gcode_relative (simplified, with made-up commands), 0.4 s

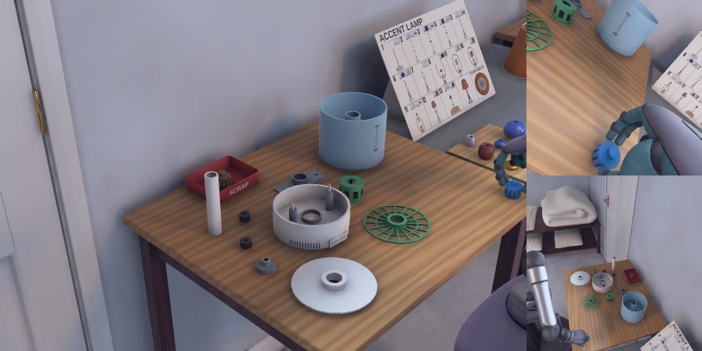R 312 -341 34, 0 0 -100, 100 0 0, 35, tips 15 22 124, 24 71 125, 6 73 125, -10 40 66, -21 38 60. Base. Camera -273 967 867, 63 -59 -52, -69 -72 -2

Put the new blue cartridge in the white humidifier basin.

G91 G1 X0.7 Y-0.3 Z-2.0 A0.0 B0.0 C0.0 S15.4
M100 (thumb) 0.9 11.4 -1.5
M100 (index) -1.0 -6.2 -0.9
M100 (middle) 0.0 -6.2 -0.9
M100 (ring) 0.1 0.0 -2.0
M100 (little) -0.3 0.8 -2.1
